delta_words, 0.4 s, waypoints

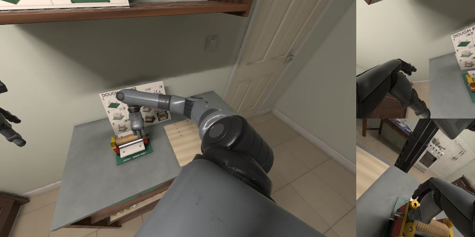R -209 575 420, 0 100 -1, 21 -1 -98, 29, tips 17 24 123, 26 70 125, 6 69 124, -13 40 67. L -476 280 209, 0 100 0, 80 0 -61, 96, tips 17 13 122, 29 -106 123, 6 -107 125, -18 -107 121. Base. Head -53 47. Camera 710, 0 73 68, 100 0 0

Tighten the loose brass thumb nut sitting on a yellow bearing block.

R near 1 cw 3 close 12t500508500i499492500m500493500r500500500 L right 0 B500500500
